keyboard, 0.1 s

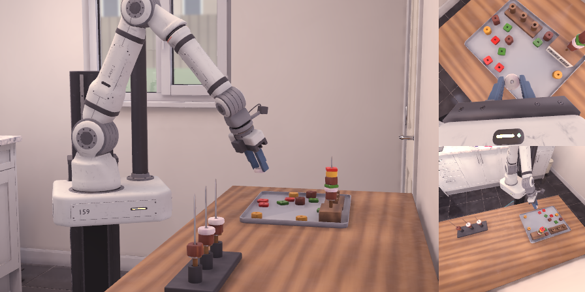R 119 288 1842, 40 87 30, 59 1 -81, 34. Base. Camera 432, 0 12 99, 100 0 0

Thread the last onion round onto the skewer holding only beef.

> a7 r7 s22 e2 x2
